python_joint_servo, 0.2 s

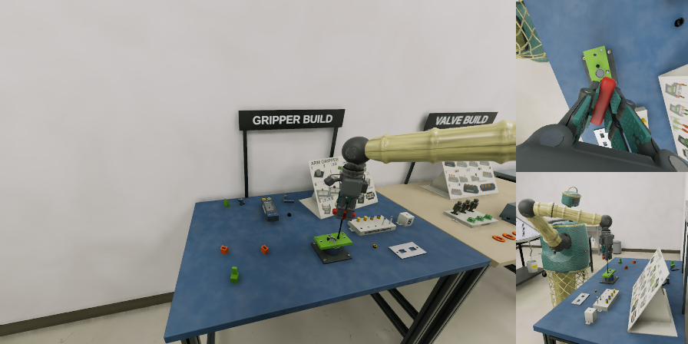R joints 152 48 32 112 -57 -75 150, 649 -330 182, -1 -1 -100, 93 -36 0, 19. Torso joints 525. Base. Camera 143 -4 560, 92 -3 -39, -3 -100 0
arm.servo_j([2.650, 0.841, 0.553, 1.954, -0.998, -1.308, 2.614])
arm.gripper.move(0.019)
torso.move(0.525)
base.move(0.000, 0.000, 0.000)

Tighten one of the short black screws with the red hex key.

arm.servo_j([2.636, 0.867, 0.588, 1.948, -1.003, -1.331, 2.461])
arm.gripper.move(0.000)
